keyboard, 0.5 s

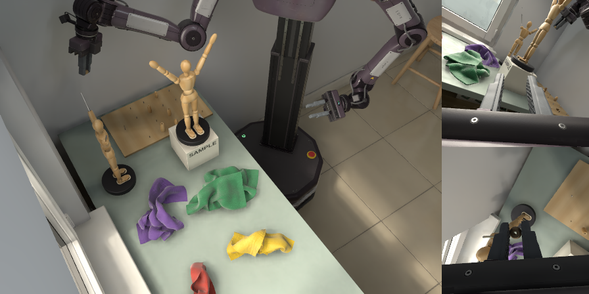R -459 1036 1048, -24 93 -28, 36 36 86, 15. L 319 1296 1082, -93 -12 -34, -26 -43 87, 30. Base. Camera 2207, -1 82 58, 100 2 0

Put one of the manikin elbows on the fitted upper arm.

R> a7 r8 s53 k3 q7 l7 x7
